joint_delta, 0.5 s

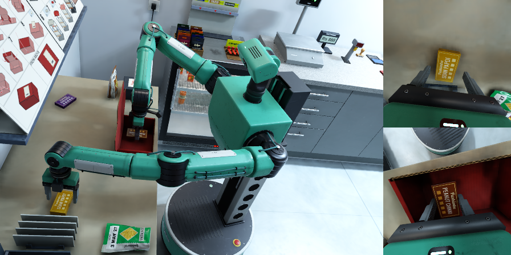R joints 113 43 -119 122 -82 70 -89, 474 -176 44, -1 1 -100, 29 96 0, 54. L joints 97 3 -116 36 -73 82 -81, 814 120 43, 5 13 -99, -93 36 0, 83. Torso joints 546. Base. Camera 760 818 1052, -37 -65 -66, -93 32 20

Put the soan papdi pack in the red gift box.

R473495485500461477514513 L478498497494494479503469 B500500500
